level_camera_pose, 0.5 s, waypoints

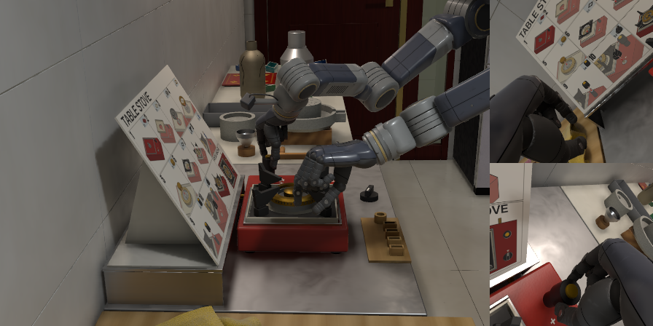R 39 492 1399, 0 100 3, -40 -2 92, 16, tips 16 25 124, 15 68 125, 7 45 63, -10 43 56, -22 42 51. L 94 443 1027, -45 88 -17, 89 43 -11, 9, tips 15 -30 125, 15 -64 126, 7 -44 74, -10 -40 66, -22 -39 59. Base. Camera 605, -1 34 94, 100 3 0
R510623600500600503460498592016t500500500i500500500m500500500r500500500l500500500 L523611507455588483589543489009t500500500i500500500m500500500r500500500l500500500 B500500500

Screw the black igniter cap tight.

R510623600501600503504497600001t499512497i502486496 L524611507455588483589543489010
